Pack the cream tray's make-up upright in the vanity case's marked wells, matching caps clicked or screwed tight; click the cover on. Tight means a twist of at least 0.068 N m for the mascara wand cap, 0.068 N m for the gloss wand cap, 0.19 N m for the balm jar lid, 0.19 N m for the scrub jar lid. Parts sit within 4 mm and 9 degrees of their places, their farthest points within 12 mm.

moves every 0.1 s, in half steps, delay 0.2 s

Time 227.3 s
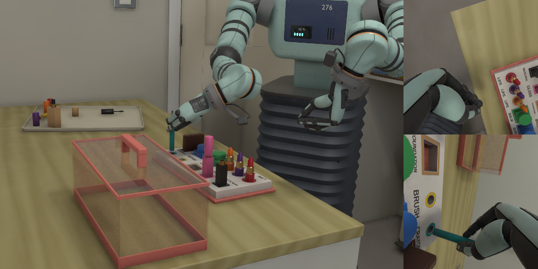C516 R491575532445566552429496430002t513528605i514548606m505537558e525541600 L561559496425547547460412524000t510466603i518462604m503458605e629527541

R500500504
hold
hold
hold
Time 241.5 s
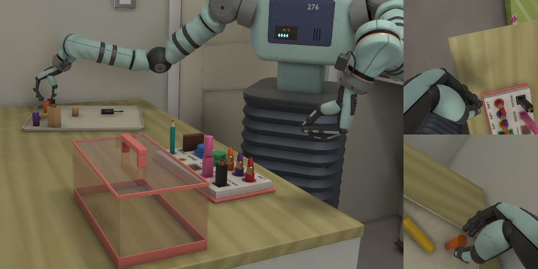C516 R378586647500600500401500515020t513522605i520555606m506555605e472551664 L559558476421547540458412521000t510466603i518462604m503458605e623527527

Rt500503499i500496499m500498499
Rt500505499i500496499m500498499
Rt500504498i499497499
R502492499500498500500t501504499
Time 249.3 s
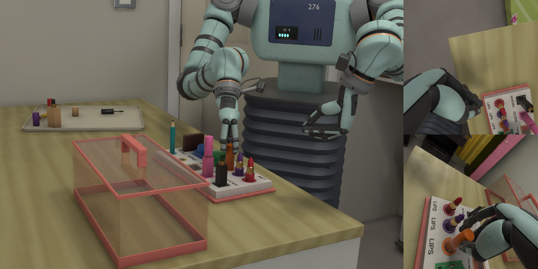C516 R524579508503600499486500401002t509533602i526551605m502545602e501559597 L559558476421547540458412521000t510466603i519462604m503458605e623527527

R498524501t508522489i494473489m502495498 Li500498500
Rt503525486i495475490m500495498
R502522499
hold
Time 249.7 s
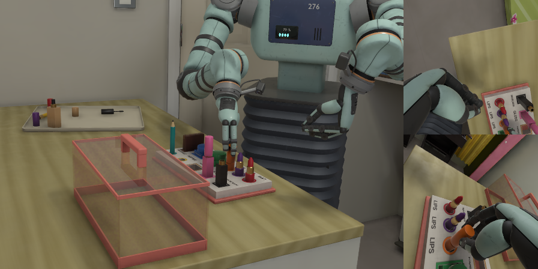C516 R524580508503600498486499401003t514533602i522557606m505541599e501559597 L559558477421547540458412521000t510466603i518462604m503458605e623527527

Ri488480492
R501512502t505520490i488482494m500497499
R501500502t504513495i490484495m500500501
R499486503t503508497i494482495m500503501
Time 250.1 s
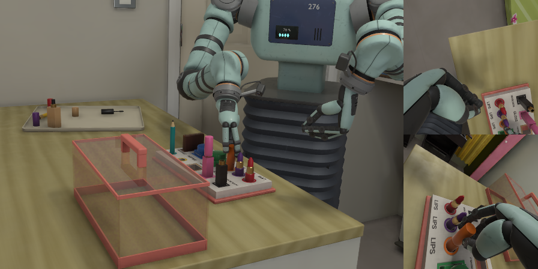C516 R524580508503600498486499401000t511537600i526557606m505541600e501559597 L559558476421547540458412521000t510466603i518462604m503458605e623527527

R499480503t502505499i494483496m500504502
R501478502t501502500i495486497m501506503
R501484504t501499501i495487497m501508504
Rt500499501i496488497
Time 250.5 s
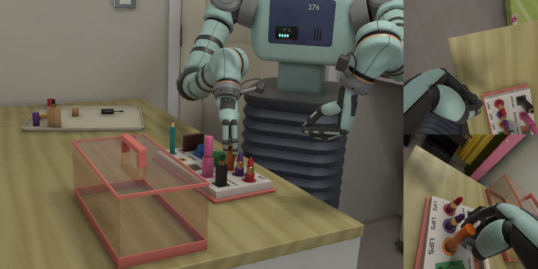C516 R524578507503600500486500401003t512535601i524559607m504541600e501559597 L559559476421547540458412520000t510466603i518462604m503458605e623527527

Rt500499500
Rt499499500m501509504
Rt499499500
R499506503i497489497m501510504
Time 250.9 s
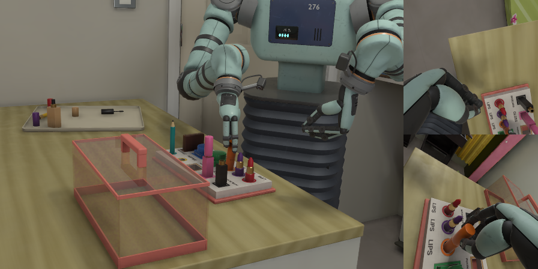C516 R524577508503600499486500401005t513534602i523560607m505542601e501559596 L559558476421547540458412521000t510466603i518462604m503458605e623527527

R501512502t501498501i496488498m501509504
R501508502t501496501i496489498m501510504
hold
Rt500498500m501509504
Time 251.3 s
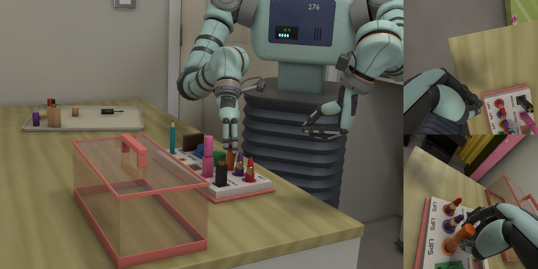C516 R524579507503600499486500401006t513532603i523560607m505542600e501559597 L559558476421547540458412521000t510466603i518462604m503458605e623527527

R499500503t500501500i497488497
hold
Rt500502500i496487497m501508504
Rt500503499
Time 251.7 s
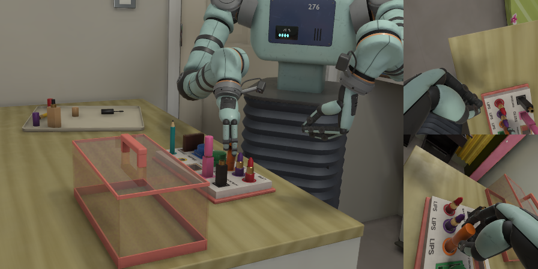C516 R524579508503600499486500401008t513530603i523560607m505542600e501559597 L559558476421547540458412521000t510466603i518462604m503458605e623527527

hold
hold
R497498510
R495498515t500499500
R494500513t500497501i497489498m501509504
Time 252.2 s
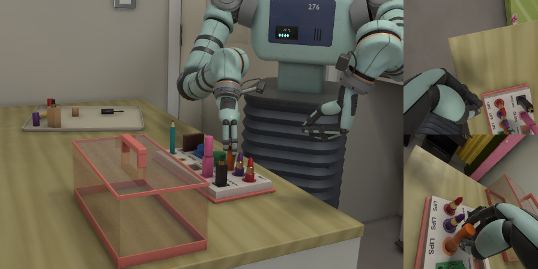C516 R524579508503600499486500401005t513533602i523560607m505541600e501559598 L559558476421547540458412521000t510466603i518461604m503458605e623527527

R497502508t500497501
R500502504
hold
Rt500501500i496488497
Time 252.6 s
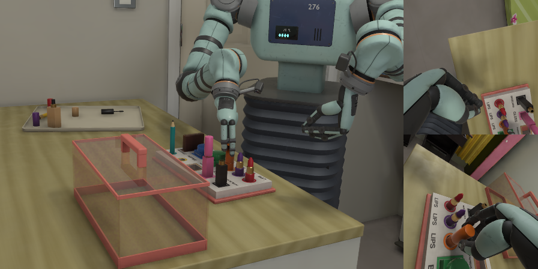C516 R523580510503600499486499401009t513530603i523560607m505543602e500560599 L559558476421547540458412521000t510466603i518461604m503458605e623527527

hold
Rt500502499i496487497m500507502
Rt500500499i497489498m500508503
R501500502t500493501i498495499m501514504 Li500499500
R500500500t499484502i498503499m501519504
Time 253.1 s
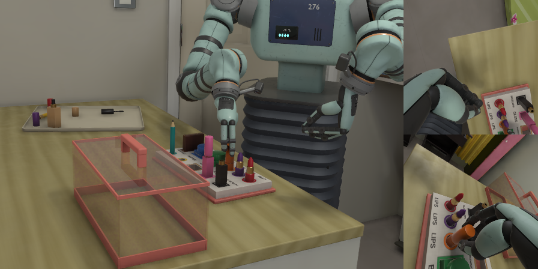C516 R523580510503600499486499401007t513531603i523560607m504543601e500560599 L559558476421547540458412521000t510466603i518461604m503458605e623527527

R502500499t499482502i498506499m501519504
R502500499t500487501i497503498m501522503
R503500497i497499498m501521503
R503498497i496498499m501519502
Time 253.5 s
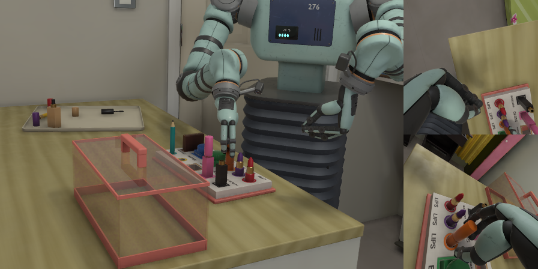C516 R523580509503600499486500401036t512515605i522569606m505557603e501560599 L559558476421547540458412521000t510466603i518462604m503458605e623527527

R503496497i499499500m500504500
Rm500496500
Rm500494500
R501490502m500496500
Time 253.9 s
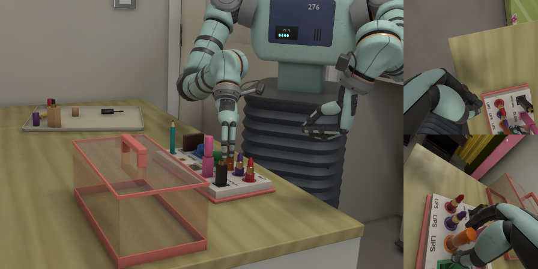C516 R524580508503600500486500401044t513512605i520567605m506571605e501560598 L559558476421547540458412521000t510466603i518462604m503458605e623527527

R501476502
R501466502
R501464502
R501470502
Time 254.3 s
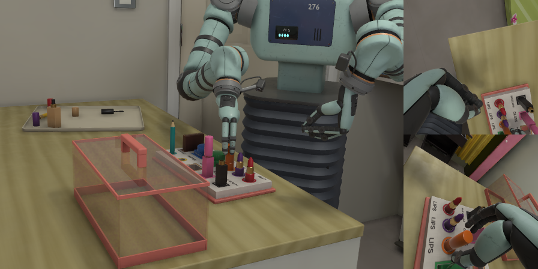C516 R524576508503600499486500401042t513512605i520566605m506567605e501559597 L559558476421547540458412521000t510466603i518462604m503458605e623527527

hold
hold
hold
R479496517500504500500
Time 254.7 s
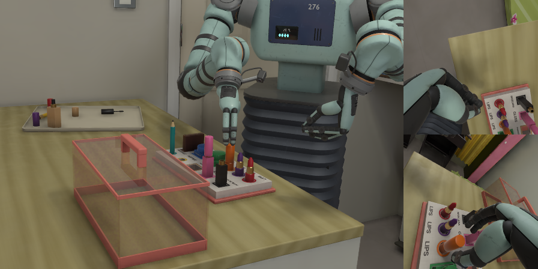C516 R524573508503600499486500401042t513512605i520566605m506567605e502558595 L559558476421547540458412521000t510466603i518462604m503458605e623527527

R455494533500508500500e472506526
R437496548500512500500
R424496558500514500500
R416496561501514502500
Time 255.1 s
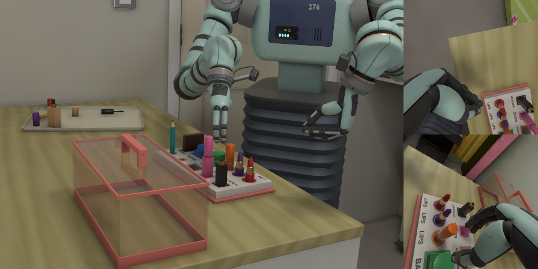C516 R515572514503600499481500402042t513512605i520566605m506567605e497560601 L559558476421547540458412521000t510466603i518462604m503458605e623527527

R416496561503516501500
R417496563503516501500
R415496563501516502500
R416494561500516500500 Li501498500
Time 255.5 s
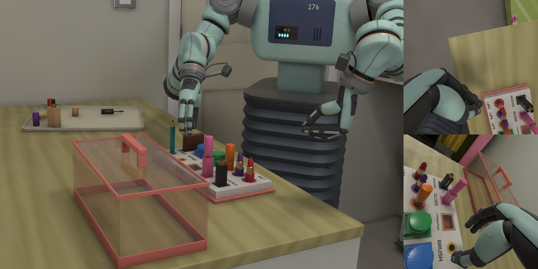C516 R496572527502600499470500405042t513512605i520566605m506567605e489562614 L559558476421547540458412521000t510466603i518462604m503458605e623527527

R416494561500516500500
R415496563501516502500
R417496563503516501500 Li500498500
R416496561503516501500
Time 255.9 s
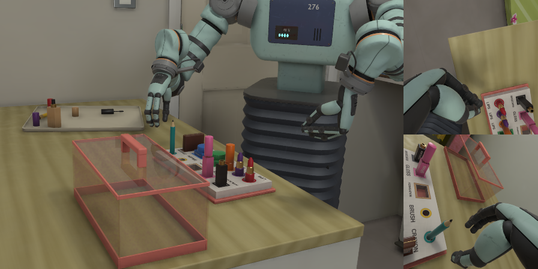C516 R477571540502600499458500409042t513512605i520566605m506567605e481562628 L559558476421547540458412521000t510466603i519462604m503458605e623527527

R416496561501514502500
R417494563501516502500
R417494563501516502500
R416496561501516502500
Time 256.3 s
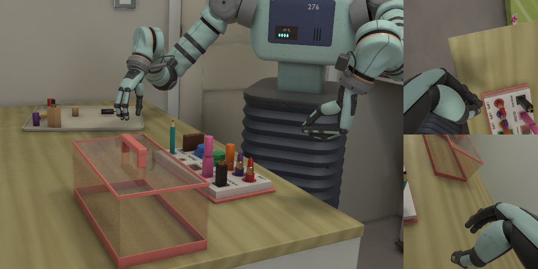C516 R458571554502600499448500415042t513512605i520566605m506567605e476559640 L559558476421547540458412521000t510466603i518462604m503458605e623527527

R418496560501516502500
R419494562501516502500e492488533
R419494562501516502500e494488528
R418496560501516502500e491486525
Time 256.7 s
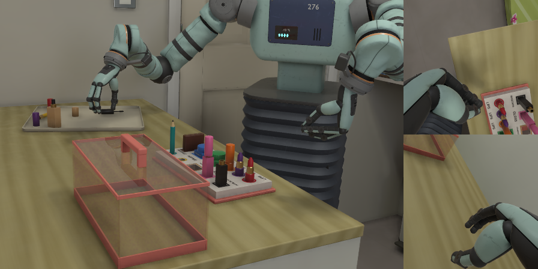C516 R439571567501600499438500422042t513512605i520566605m506567605e473556650 L559558476421547540458412521000t510466603i518462604m503458605e623527527

R416494561501516502500e489484521
R419494562501516502500e489484517
R419494562501516502500e488482513
R419496562501516502500e487480510
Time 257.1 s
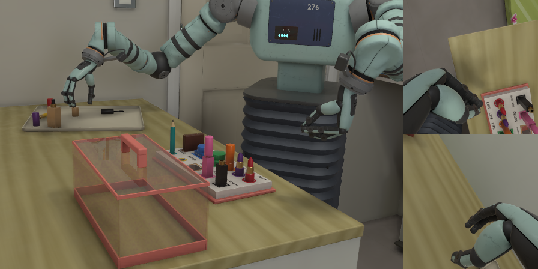C516 R420570580501600499429500430042t513512605i520566605m506567605e471552656 L559558476421547540458412521000t510466603i518462604m503458605e623527527

R418494560501514502500e484480504
R418494560501514502500
R418494560501516502500
R418496560501516502500
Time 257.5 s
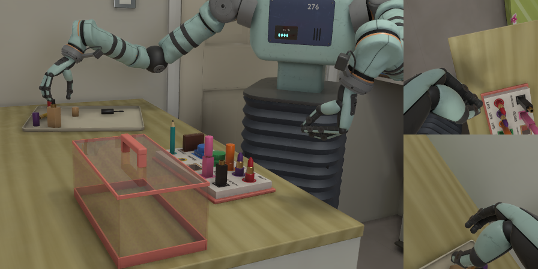C516 R400570593501600499422500438042t513512605i520566605m506567605e468548658 L559558476421547540458412521000t510466603i518462604m503458605e623527527

R424500558503516503500
R447516540503512503500
R474530521501506502500
R493520509
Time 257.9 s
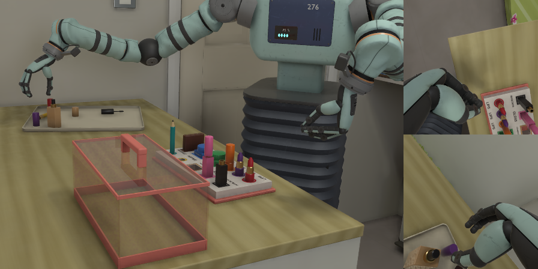C516 R384572604501600500415501447042t513512605i520566605m506567605e464542656 L559558476421547540458412521000t510466603i518462604m503458605e623527527

R501504502
hold
hold
hold
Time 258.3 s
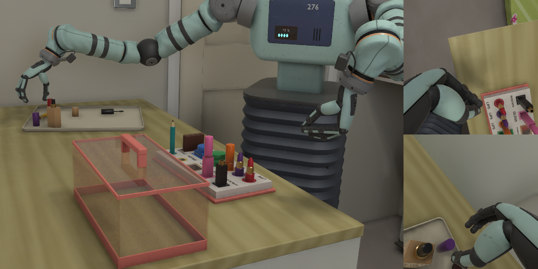C516 R383575606500600500415500448042t513512605i520566605m506567605e464543656 L559558476421547540458412521000t510466603i518461604m503458605e623527527

hold
R504494499
hold
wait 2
R504514500t500505500i500495500m500494500
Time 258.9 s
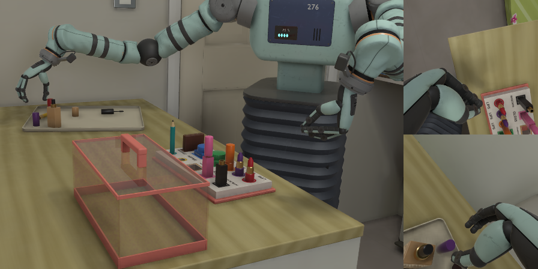C516 R383575605500600500415500448042t513512605i520566605m506567605e464543656 L559558476421547540458412521000t510466603i518461604m503458605e623527527

R504534500t500511500i500489500m500489500
R504544500t500512500i500488500m500488500
R503544501i500492500
R502532499t500505499i500498500m500497499
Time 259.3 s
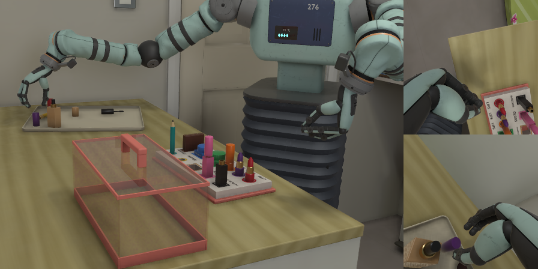C516 R383582605500600500415500448025t513520605i520557605m506558606e465545655 L559558476421547540458412521000t510466603i518461604m503458605e623527527

R503520501t500501500i500498500m500498500
Rt500501500i500499500m500499500 Li500499500
Rt500504499i500498500m500497500
R503496501t500507498i500497499m500497499
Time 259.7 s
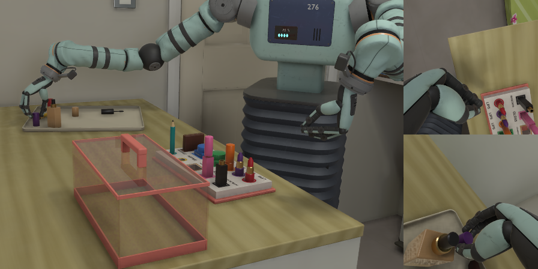C516 R383587605500600500415500447017t513524605i520554605m506554605e466547654 L559558476421547540458412521000t510466603i518461604m503458605e623527527

Rt500507498i499496499m500496499
R503492501
R504470500
R507446497
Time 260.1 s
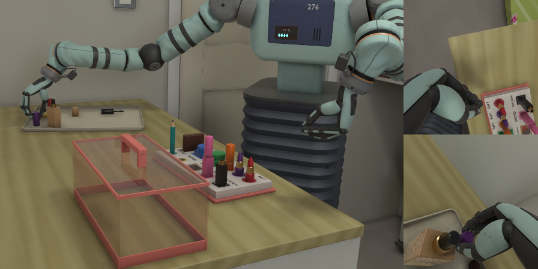C516 R383587605500600500415500448014t513526604i520553605m506553605e466547654 L559558476421547540458412521000t510466603i518462604m503458605e623527527

R522426485498496501500
R541418473498494501500
R561434459500492500500e505506502
R577458444500490500500
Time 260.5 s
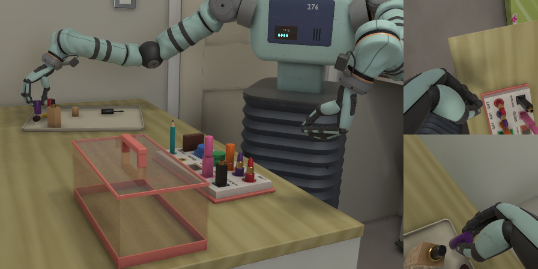C516 R388573602499600500416499446014t513526604i520553605m506553605e465545657 L559558476421547540458412521000t510466603i518462604m503458605e623527527

R586476439499490498500
R589486437499488498500
R589488437499488498500
R587488438499488498500
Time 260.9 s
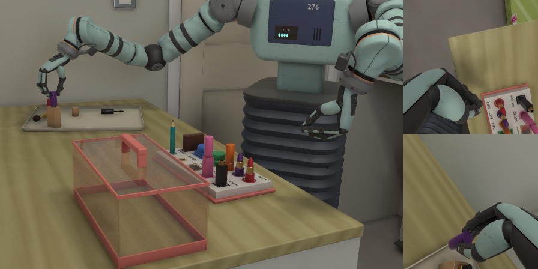C516 R405567589499600500420499439014t513526604i520553605m506552605e468548657 L559558476421547540458412521000t510466603i518462604m503458605e623527527

R587488436500488500500
R589488435500488500500
R589488437499488498500e506516461 Li501498500
R589488437499488498500
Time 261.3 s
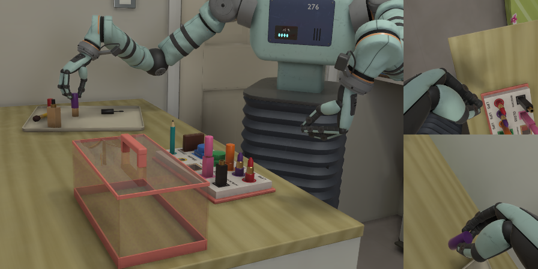C516 R424565575499600500426499433014t513526604i520553605m506552605e470551653 L559558476421547540458412521000t510466603i518462604m503458605e623527527

R589488435499488498500
R587488438499488498500
R587488438499488498500
R587488438500488500500
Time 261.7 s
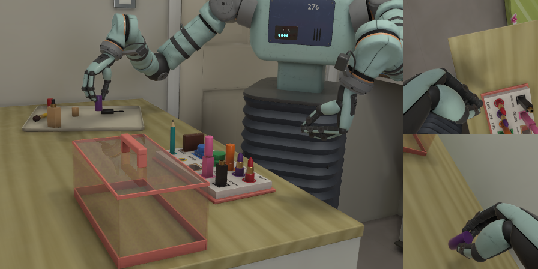C516 R444564561499600500432500427014t513526604i520553605m506552605e471554643 L559558476421547540458412521000t510466603i519462604m503458605e623527527

R586488439500490500500e517512433
R586488439499488498500
R587486438499488498500
R587486438500488500500
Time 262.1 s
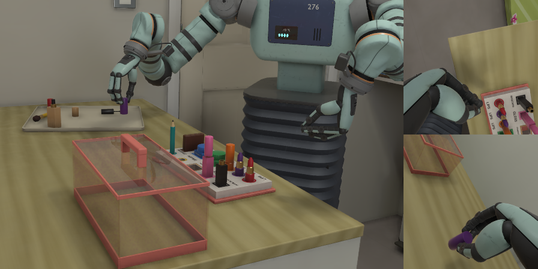C516 R462562547499600500439500421014t513526604i520553605m506552605e474556630 L559558476421547540458412521000t510466603i519462604m503458605e623527527

R587488438500488500500
R588488440499490498500
R586488440497490499500 Li500498500
R586488439497488499500
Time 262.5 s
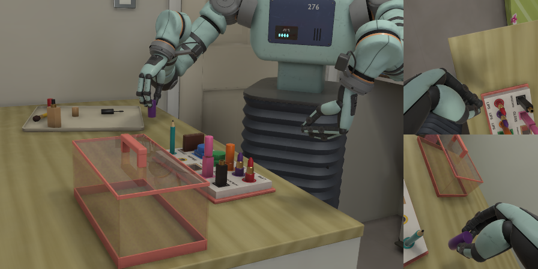C516 R482560533499600501445500416014t513526604i520553605m506552605e480556614 L559558476421547540458412521000t510466603i519462604m503458605e623527527

R586486439500488500500
R586488440500488500500
R586488440499488498500
R586488439497488499500
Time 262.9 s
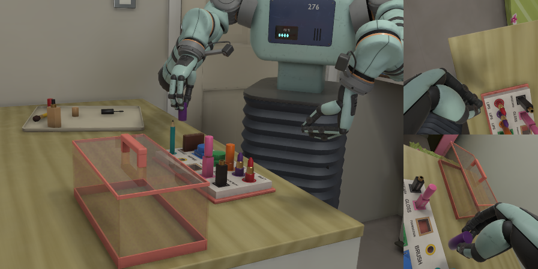C516 R501558520499600501453500412014t513526604i520553605m506552605e490554599 L559558476421547540458412521000t510466603i518462604m503458605e623527527

R584488439498490501500
R583492442500490500500
R576514447499490498500
R562536456497490499500
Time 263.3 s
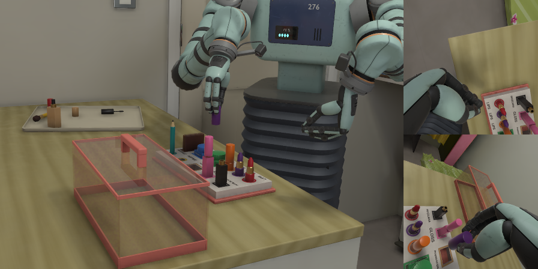C516 R520556506499600501460501408014t513526604i520553605m506552605e500548586 L559558476421547540458412521000t510466603i518462604m503458605e623527527

R535548475t502505499i500496499
R514546492
R503528501
R499508503
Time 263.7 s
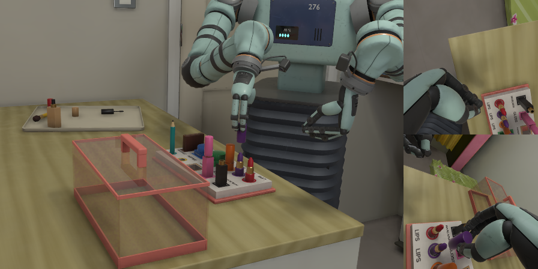C516 R529566499499600500464500407014t513526604i520553605m506552605e505548583 L559558476421547540458412521000t510466603i518462604m503458605e623528527

Rt500505499i499497499
Rt500504499m500499499
hold
hold
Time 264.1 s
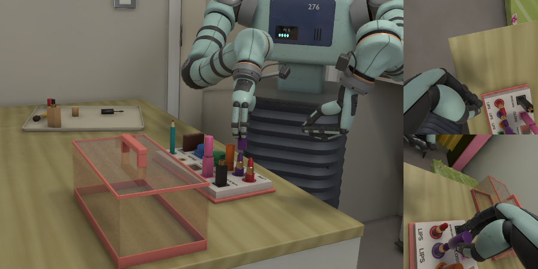C516 R529567499499600500465500406014t513525604i520553605m506552605e505548584 L559558476421547540458412521000t510466603i518462604m503458605e623527527

R498498505
hold
hold
R499496503
